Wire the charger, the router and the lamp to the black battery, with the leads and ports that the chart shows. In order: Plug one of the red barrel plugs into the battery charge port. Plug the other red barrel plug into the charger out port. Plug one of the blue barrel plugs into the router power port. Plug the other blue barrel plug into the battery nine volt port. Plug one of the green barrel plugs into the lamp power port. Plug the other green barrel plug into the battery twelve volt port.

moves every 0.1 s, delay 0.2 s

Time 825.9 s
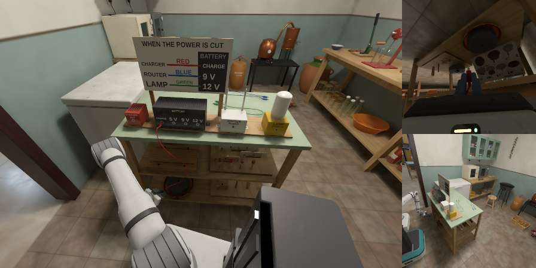C539 R437732383540567563420492559011e411597349 E425540

R495458493506514511500
R495460494506514511500
R496462495506513511500
R495463495506513511500
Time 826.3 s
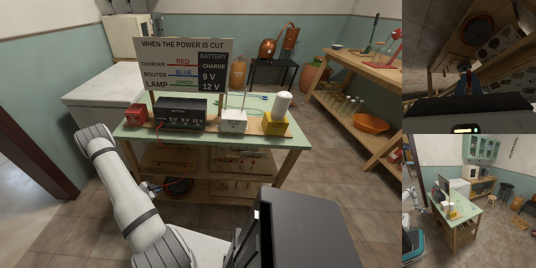C539 R435714380542568559437475574011e412578342 E425540

R495464496506513511500
R495465497507512511500
R495465498507512512500
R495466498506512512500
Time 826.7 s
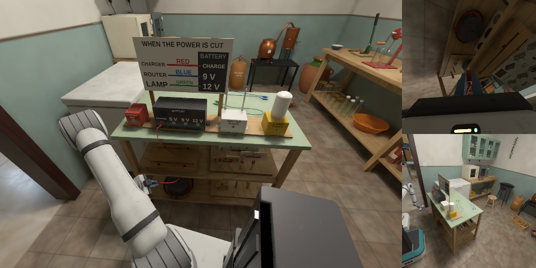C539 R432697378542570558458458581011e416562335 E425540

R496467499506512512500
R496468500507512512500
R495468500507512513500
R495469500506512513500
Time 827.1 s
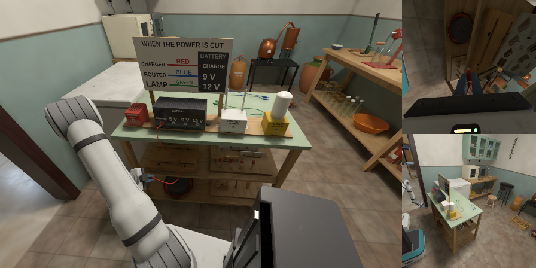C539 R430683377539572557483445581011e423548328 E425540

R495470501506511513500
R496470502506511513500
R496470502506511513500
R495471503506511513500
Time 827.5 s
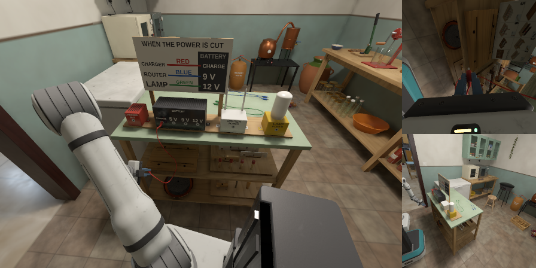C539 R428669377534574558509436577011e431537320 E425540

R495471503506511513500
R496471504506511513500
R496472504506511513500
R495472505506511514500
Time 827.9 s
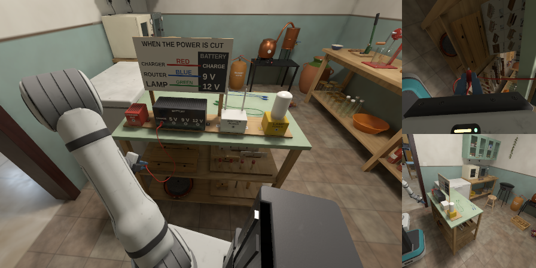C539 R426657378529575559534434567011e440529312 E425540

R495472505506510514500
R496472506506510514500
R496473507506510514500
R496473508505511514500
